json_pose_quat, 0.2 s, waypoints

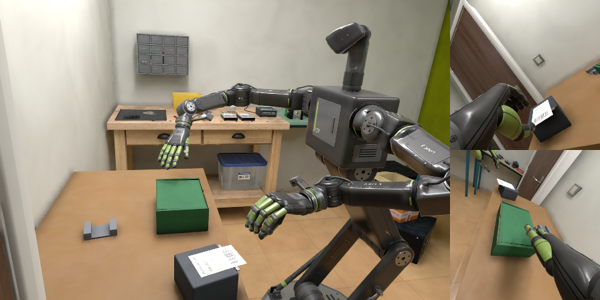R 593 -125 113, -5 10 -99, 46 89 6, 29, tips 56 104 74, 26 143 97, 4 153 102, -18 145 97, -40 123 85. L 451 366 133, 67 19 -71, -69 -19 -70, 36, tips 15 -21 125, 21 -72 125, 4 -72 125, -12 -73 122, -27 -75 110. Base. Camera 680 984 547, -21 -93 -32, -98 20 5
{"right": {"position": [0.593, -0.125, 0.113], "rotation": [0.038, -0.234, -0.971, -0.041], "gripper": 0.029, "thumb": [0.056, 0.104, 0.074], "index": [0.026, 0.143, 0.097], "middle": [0.004, 0.153, 0.102], "ring": [-0.018, 0.145, 0.097], "little": [-0.040, 0.123, 0.085]}, "left": {"position": [0.451, 0.366, 0.133], "rotation": [0.302, -0.738, 0.558, -0.229], "gripper": 0.036, "thumb": [0.015, -0.021, 0.125], "index": [0.021, -0.072, 0.125], "middle": [0.004, -0.072, 0.125], "ring": [-0.012, -0.073, 0.122], "little": [-0.027, -0.075, 0.110]}, "base": [0.000, 0.000, 0.000]}

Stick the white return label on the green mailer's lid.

{"right": {"ring": [-0.018, 0.144, 0.098]}, "left": {"position": [0.468, 0.369, 0.113], "middle": [0.004, -0.073, 0.125]}}
